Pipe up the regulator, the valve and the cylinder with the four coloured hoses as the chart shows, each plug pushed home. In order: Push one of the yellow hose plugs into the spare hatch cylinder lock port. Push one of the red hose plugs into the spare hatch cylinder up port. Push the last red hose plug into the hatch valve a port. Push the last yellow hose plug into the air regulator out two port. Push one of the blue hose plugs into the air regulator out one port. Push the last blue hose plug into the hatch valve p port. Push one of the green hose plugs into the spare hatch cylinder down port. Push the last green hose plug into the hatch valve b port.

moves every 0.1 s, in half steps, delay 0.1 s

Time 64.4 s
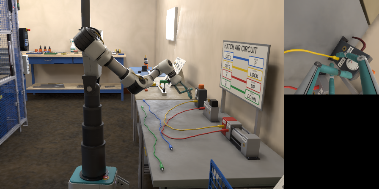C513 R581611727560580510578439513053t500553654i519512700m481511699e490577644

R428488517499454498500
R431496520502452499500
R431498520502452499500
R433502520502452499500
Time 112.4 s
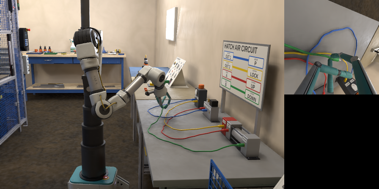C513 R539617674524580555533440573034t500553654i508498700m492498700e447601603

R559496475492552502500
R560496477492550502500
R562496476493550504500
R562496476493550504500
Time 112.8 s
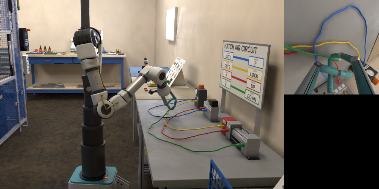C513 R550617669537583543554444562034t500553654i508498700m492498700e450601609

R562496476493550504500
R562496478493550504500
R564494477496550506500
R565496479496550506500
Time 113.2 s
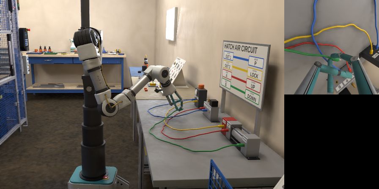C513 R561617663544585529572448546034t500553654i508498700m492498700e456600617

R567496478496550506500
R568498482496550506500
R572500487496550506500
R579504491497544505500
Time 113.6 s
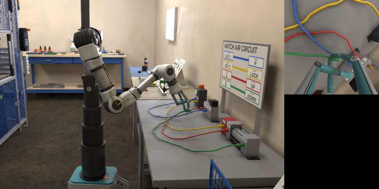C513 R573617658547587514584451524034t500553654i508498700m492498700e464597625

R587508495497538503500
R579510498499524503500
R562510503
R537506503
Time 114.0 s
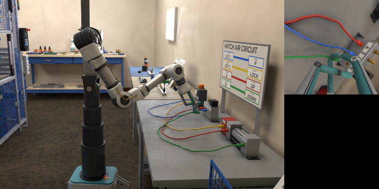C513 R587619657546589504588454508034t500553654i508498700m492498700e475591630

hold
hold
R499498503499500498500
hold
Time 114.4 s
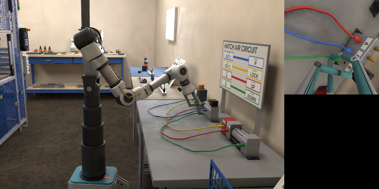C513 R590620657546589504588454507034t500553654i508498700m492498700e476590631

hold
R506488500
R514482498
R518482498
R515490499
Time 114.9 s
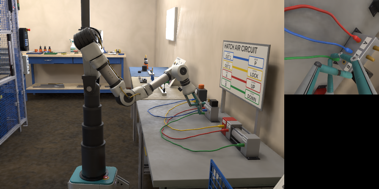C513 R591618656546589504588454507034t500553654i508498700m492498700e478589631

R511494503
R509496503
R509496503
R511498503
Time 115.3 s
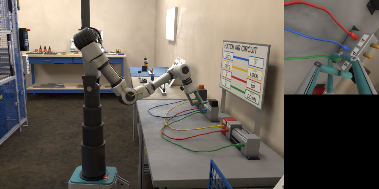C513 R594618656546589503588454507034t500553654i508498700m492498700e479588631

R510500505501500496500
R511504509501500491500
R511504509501500483500
R513500506501500477500
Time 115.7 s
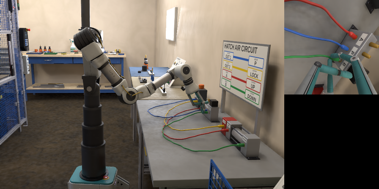C513 R596618657548587504587451507034t500553654i508496699m492497699e479588631

R518496505503500476500
R522494503502500480500
R531492505502500487500
R537490505
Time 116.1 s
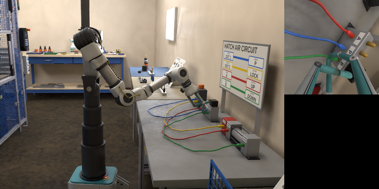C513 R599618657558581504581442506039t500553654i508490698m492491698e475591630

R535490505
R523492505
R503496503i495518502m505518502
R488502502i498520502m502520502
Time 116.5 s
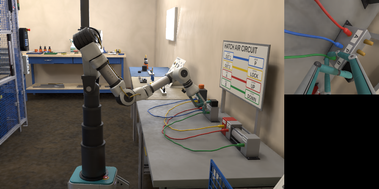C513 R601617657559581505580441506044t500553654i508486696m492486696e477590630

R479504500t500501499i500521502m500521502
R477502499i499520502m501521502
R483498499i495518502m505518502
Ri486513500m513514500
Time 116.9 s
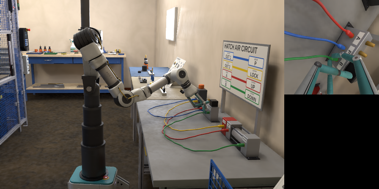C513 R598618657560580505580440506040t500554654i510507699m490507699e473592629

hold
R496500501
Rt500499500
hold
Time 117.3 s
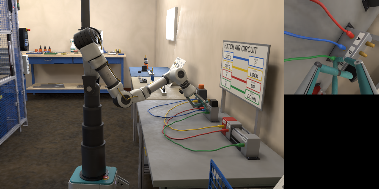C513 R597618657560580505580440506046t500553654i504518701m495517700e473593629

Ri515494499m486494499
hold
Ri515494499m486495499
Ri507498499
Ri502500500
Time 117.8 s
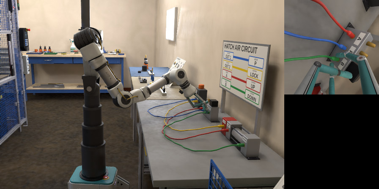C513 R597619657560580505580440506052t500553654i520510699m481511699e473593629

Ri500501500
Ri499501501m500500501
hold
Ri499500500
Rm501500500
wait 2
R488476502
R478452503
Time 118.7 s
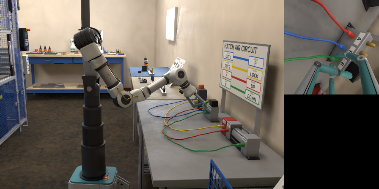C513 R597618657560580505580440506052t500553654i519511699m481511700e473593629

R455424510
R435410521
R416410538
R408422547
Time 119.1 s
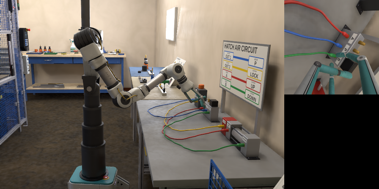C513 R590607659560580505579440506052t500553654i519511699m481511700e471594631

R428448538
hold
hold
R497496503
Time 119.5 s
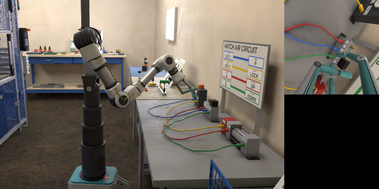C513 R580599664560580505579440506052t500553654i519511699m481511700e468595635

hold
hold
hold
R464482524t500473527i494496500m506496500
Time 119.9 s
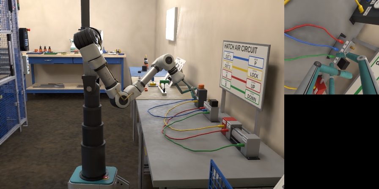C513 R580599664560580505580440506052t500553654i519511699m481511700e468595635

R429468546t500439543i499499500m501499500
R399454566t500432538i505503500m495503500
R391452571t500446519i512507500m488507500
R394454570t500465505i515509500m486509500
